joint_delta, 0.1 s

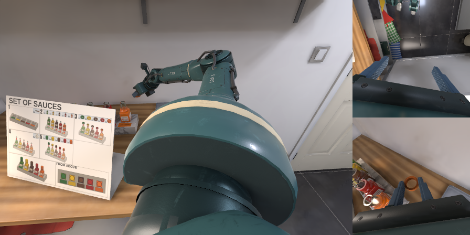R joints 49 95 -74 67 -62 19 -17, 427 -762 1005, 70 -31 -64, -41 -91 -1, 33. L joints 135 35 -113 87 125 -97 46, 459 188 1255, 0 0 -100, 0 100 0, 110. Torso joints 456. Base. Head -76 36. Camera 51 -85 1399, 20 -78 -59, -97 -25 0

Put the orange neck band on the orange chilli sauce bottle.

R383534640615187511865490 L504499496499503501498500 T499 B500500500
